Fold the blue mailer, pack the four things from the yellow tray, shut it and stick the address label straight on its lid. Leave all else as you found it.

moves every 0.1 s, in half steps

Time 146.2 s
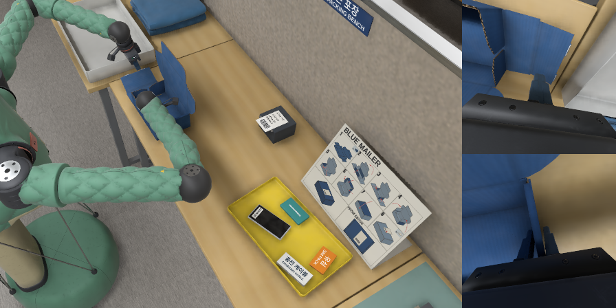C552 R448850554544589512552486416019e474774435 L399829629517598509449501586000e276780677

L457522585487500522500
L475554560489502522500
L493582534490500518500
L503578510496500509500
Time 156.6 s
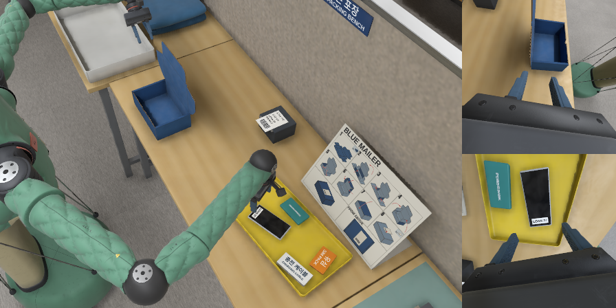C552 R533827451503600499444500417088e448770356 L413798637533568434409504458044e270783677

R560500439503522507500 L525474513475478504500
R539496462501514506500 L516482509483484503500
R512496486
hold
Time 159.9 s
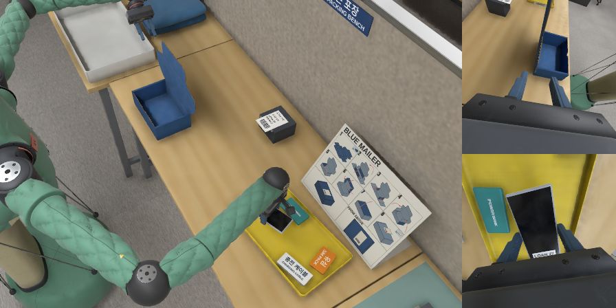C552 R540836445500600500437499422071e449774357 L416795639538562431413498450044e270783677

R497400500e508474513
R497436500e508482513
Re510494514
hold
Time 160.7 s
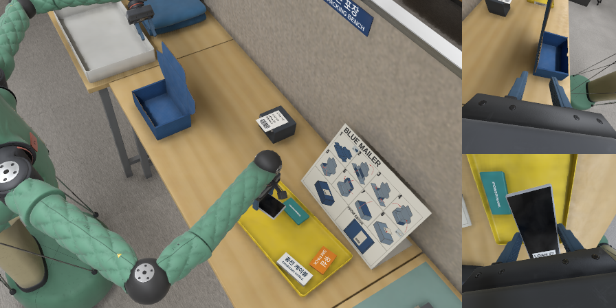C552 R531825454500600499434499425071e449771357 L416795639538562431413498450044e270783677

R413494578500510500500e516496523
R414496577500510500500e516494523
R416494578500512500500e519498528
R413496578502512501500e521500532
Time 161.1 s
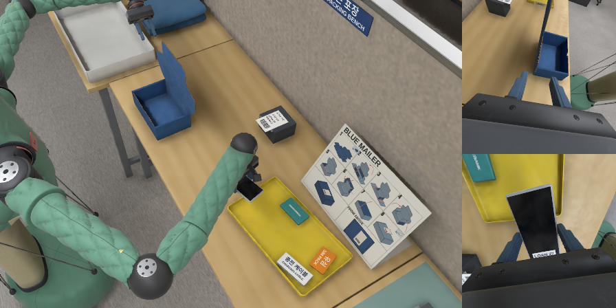C552 R513825471500600499428499431071e450770360 L416795639538562431413498450044e270783677

R414496577502510501500e524498536
R416494575502510501500e526498543
R416494575500510500500e529494550
R414496577500510500500e531498553
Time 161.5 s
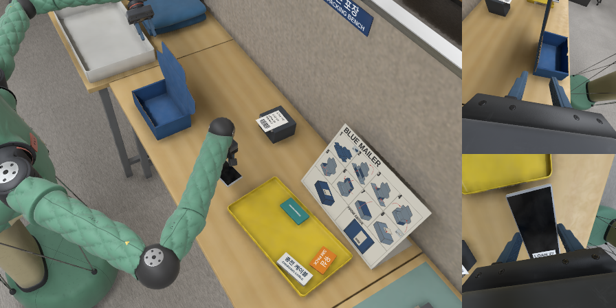C552 R497825485500600499423499436071e454769366 L416796639538562431413498450044e270784677

R414494577500512500500e531496556
R416496575502512501500e533494565
R416496575502510501500e532494566
R416494575502510501500
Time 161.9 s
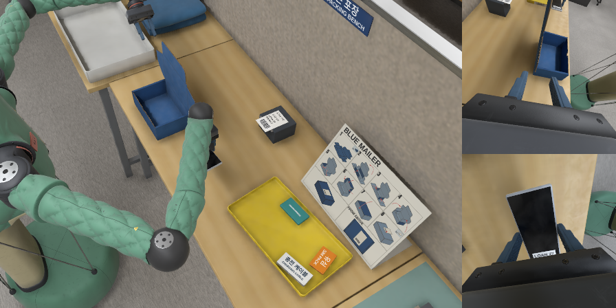C552 R477825504500600499418500443071e460767377 L416796639538562431413498450044e270783677

R416496575500510500500
R419494580500510500500
R425496582502508501500e532492593
R432496587502504501500
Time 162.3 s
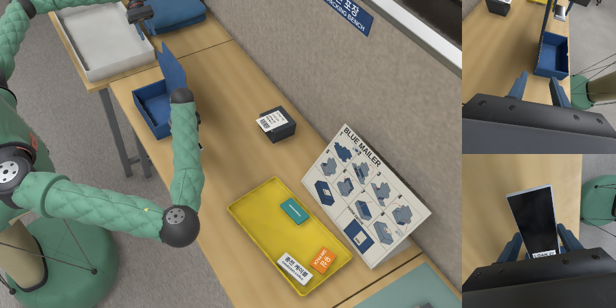C552 R460824522500600499414499449071e467765394 L416796639538562431413498450044e270784677

R438496591
R441498595
R445498596e520496617
R445498596
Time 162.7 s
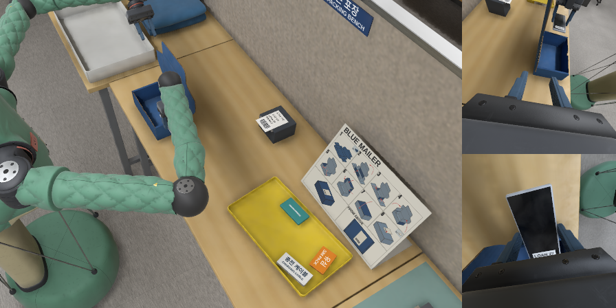C552 R448825543499600499414499449071e472764417 L416796639538562431413498450044e270784677

R445496596
R443496595
R445496596e499498624
R444500597
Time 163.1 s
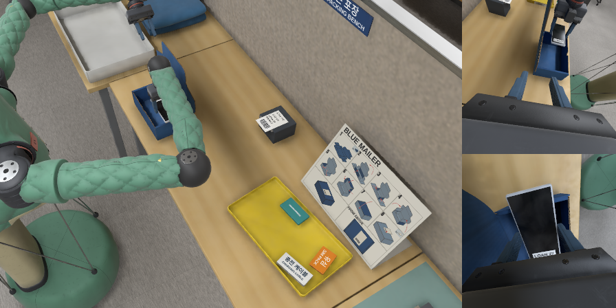C552 R436825565500600499414499449071e473763441 L416796639538562431413498450044e270783677

R448508591
R458542571
R473576545
R486602520
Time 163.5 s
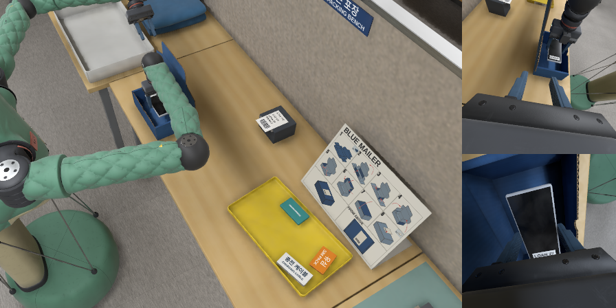C552 R428837579499600499414499449071e471768460 L416796639538562431413498450044e270783677

R498600503e499560519
R501576496e499544512
R500542497e499526509
R500518497
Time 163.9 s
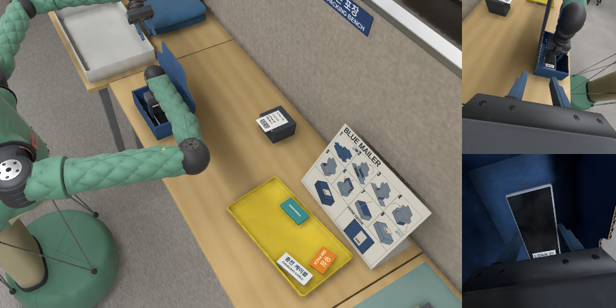C552 R428851579499600500414499449071e471776462 L416796639538562431413498450044e270783677

R500510497
R500504497
hold
hold
R500500497500500500512
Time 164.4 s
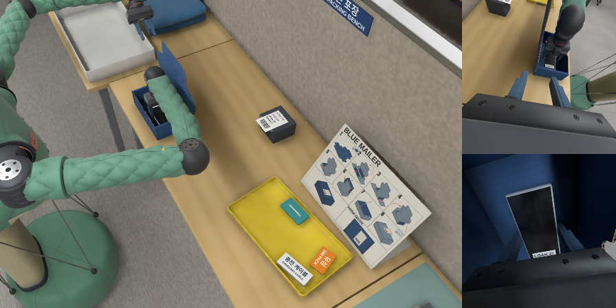C552 R428852579500600500414500449071e471777462 L416796639538562431413498450044e270783677

R500496497
hold
R500492497
R498484496
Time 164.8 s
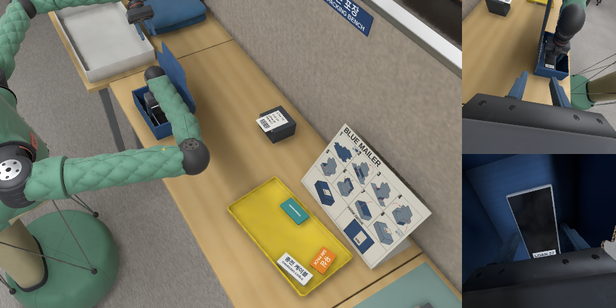C552 R428852579500600500414499449083e471777462 L416796639538562431413498450044e270783677

R498472496
R501440496
R505406493
R511394484
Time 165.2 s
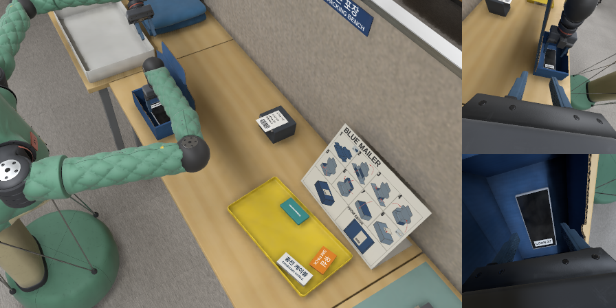C552 R429837578500600500414500449083e472770460 L416796639538562431413498450044e270783677

R517402468
R531434441
R543466418e507484420
R551486404
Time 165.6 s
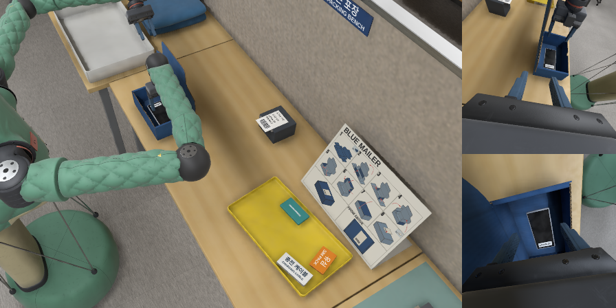C552 R435826567500600500414500449083e473763446 L416796639538562431413498450044e271783677

R549492402
R550496401
R551496399499500502476
R550496401e491510401
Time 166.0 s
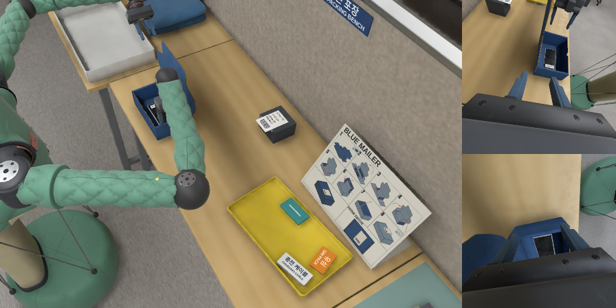C552 R446825546499600500414499449083e473764423 L416796639538562431413498450044e270783677

R551496404e487504408
R553496403e483506402
R556498403498498499500e480510407
R559498405498496499500e477514411
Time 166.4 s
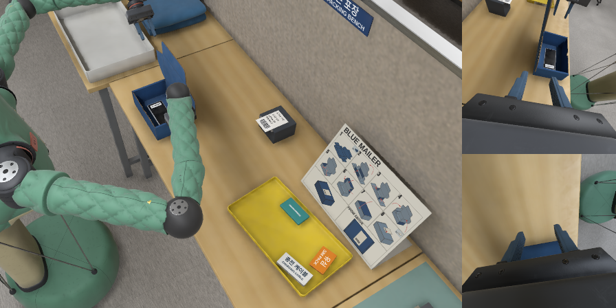C552 R458824526499600500415499448059e469765400 L416796639538562431413498450044e270783677

R563498407500496500500e474510416
R565498411500496500500
R568498413500496500500
R569500416500494500500
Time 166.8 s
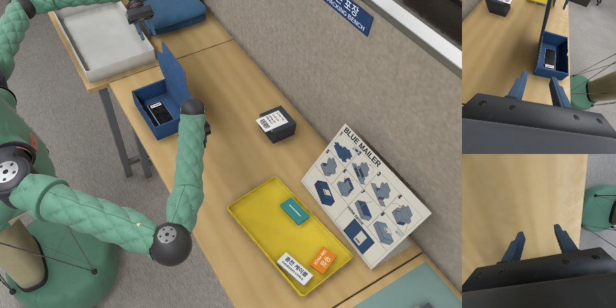C552 R474825505499600500417499445059e462767381 L416796639538562431413498450044e270783677

R569500412
R568500413498496499500e471504443
R568500413498496499500
R567498415500494500500
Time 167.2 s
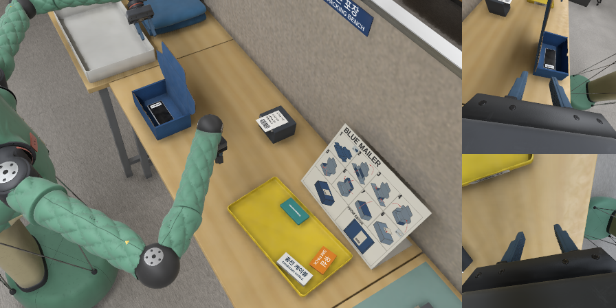C552 R488825487499600500419499442059e454768367 L416796639538562431413498450044e270784677

R567500415500494500500
R569500412
R569500412500496497500e477504467
R568498413500494497500e479500471
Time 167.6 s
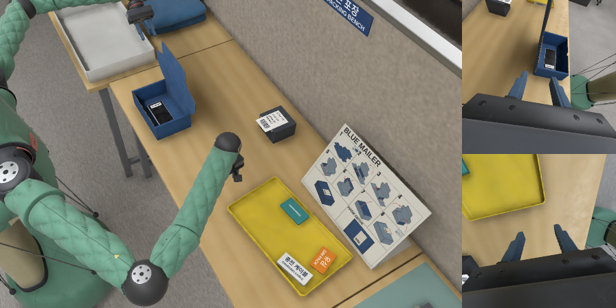C552 R502826470499600500420499440059e448770356 L416796639538562431413498450044e270784677

R567498415500494500500e485506480
R566500417500496500500e487504484
R569500416498496499500
R570498415498496499500
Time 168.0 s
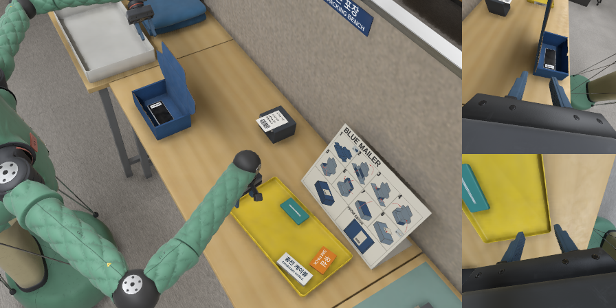C552 R519826450499600499423499436059e443771350 L416796639538562431413498450044e270784677

R567498415500496500500
R565498414501496498500
R567498415500494497500
R567498418498494499500e504500505
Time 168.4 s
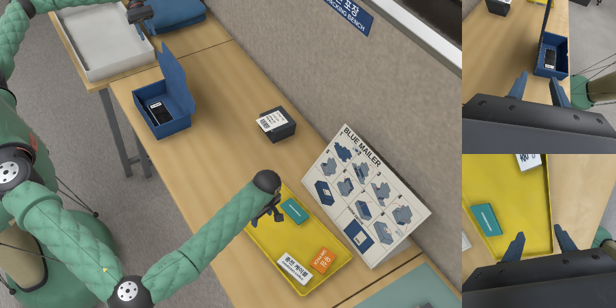C552 R534826432499600500426499433059e440772346 L416795639538562431413498450044e270784677

R569498416498496499500e509494511
R566498417498496499500
R567498415498496499500
R566496417501496498500
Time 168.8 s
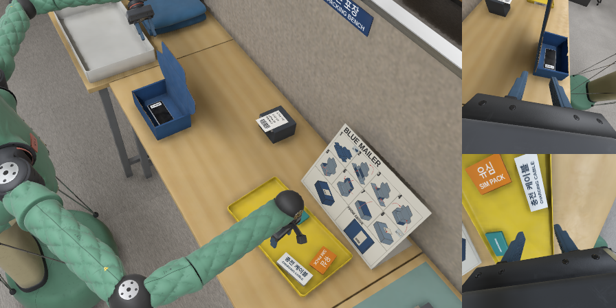C552 R547827416499600499427499431059e440772347 L416796639538562431413498450044e270784677

R567498415501494498500
R567498418498494499500
R562496426498496499500
R537496455
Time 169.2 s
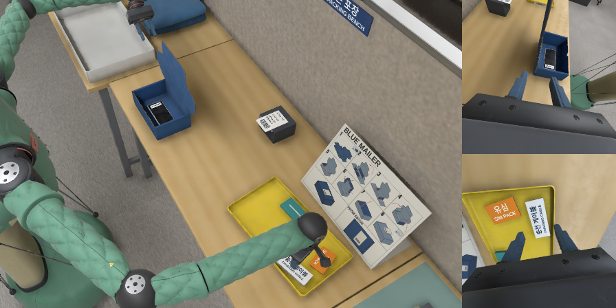C552 R561827398499600500430499429059e444773351 L417795639538562431413498450044e270784677

hold
hold
R496494502
hold
hold
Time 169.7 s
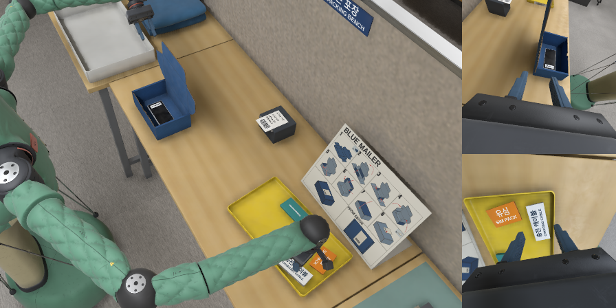C552 R563827396499600500430499429059e444773351 L416795639538562431413498450044e270784677

R498534503e510502514
R498572503
R499590502
R499586502
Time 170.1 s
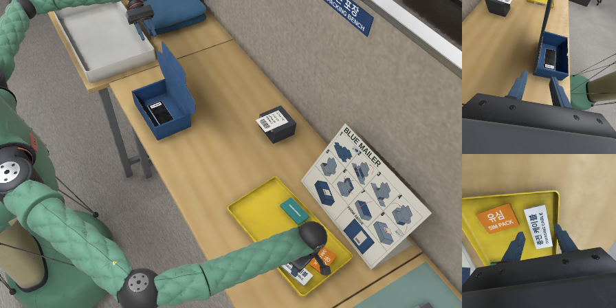C552 R563840396499600500430499429059e445775352 L416796639538562431413498450044e270784677

R497564500
R496540502
R497518500
R497506500
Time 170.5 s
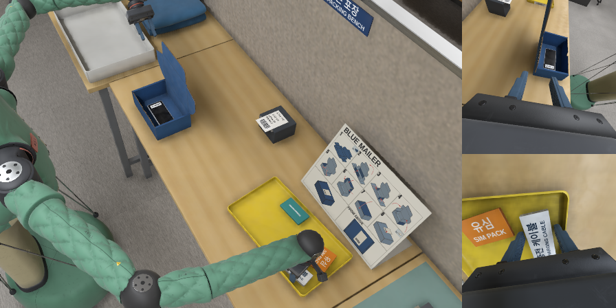C552 R563851396499600500430499429059e445778353 L416795639538562431413498450044e270784677

hold
hold
R497496500500500500479
hold
hold
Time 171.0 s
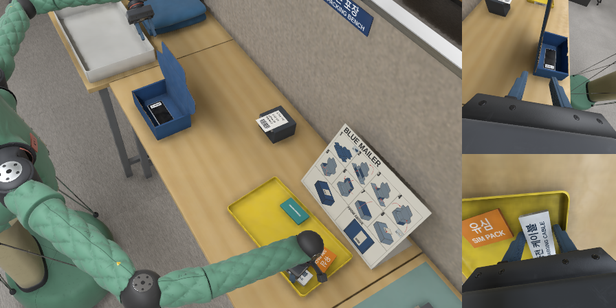C552 R563852396499600500430499429050e445778353 L416796639538562431413498450044e270784677

R497494500
hold
hold
R497486500
R497468500
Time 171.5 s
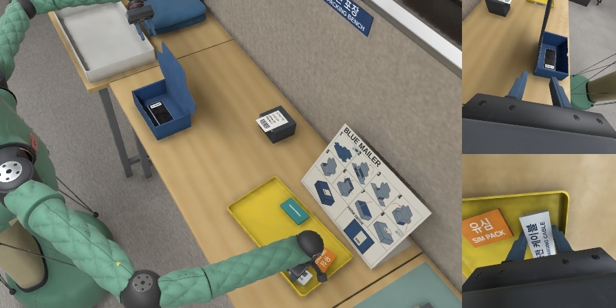C552 R563851396499600500430499429048e445778353 L417796639538562431413498450044e270784677

R497444500
R497418500
R497402500
R497394500e506470512
